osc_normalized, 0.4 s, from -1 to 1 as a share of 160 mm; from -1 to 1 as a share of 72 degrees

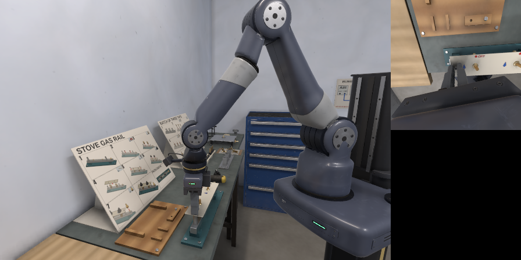R 447 -98 96, 1 0 -100, -46 -89 0, 9. Base. Camera 631 389 438, -36 -91 -20, -93 37 -2

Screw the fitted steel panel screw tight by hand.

[0.001, 0.001, -0.003, 0.001, 0.000, -0.096, 1.00, 0.000, 0.000, 0.000]
